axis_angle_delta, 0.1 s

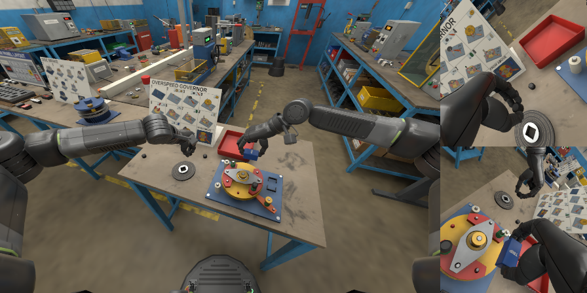R 463 -124 151, 1 -1 -100, 27 96 0, 50, tips 15 15 124, 24 80 125, 6 80 125, -10 43 56, -22 42 51. L 503 131 114, 0 0 -100, -94 34 0, 13, tips 16 -30 124, 24 -58 126, 7 -59 125, -10 -43 56, -22 -42 51. Base. Head 0 45. Camera 75 0 576, 70 0 -71, 0 -100 0

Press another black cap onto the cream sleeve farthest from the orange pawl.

right position: -2.0 -3.4 0.1; rotation: 0.00 0.03 1.00 21.1; gripper: 3.5; thumb: 0.3 4.0 -1.2; index: -0.2 -2.2 -0.4; middle: -0.1 -2.1 -0.6; ring: 0.0 0.0 0.0; little: 0.0 0.0 0.0
left position: -0.5 -6.8 -0.2; rotation: 0.00 0.01 -1.00 6.5; gripper: 0.0; thumb: 0.2 -1.5 -0.4; index: -0.2 1.1 -0.4; middle: 0.0 0.4 -0.1; ring: 0.0 0.0 0.0; little: 0.0 0.0 0.1
base: 0.0 0.0 0.0
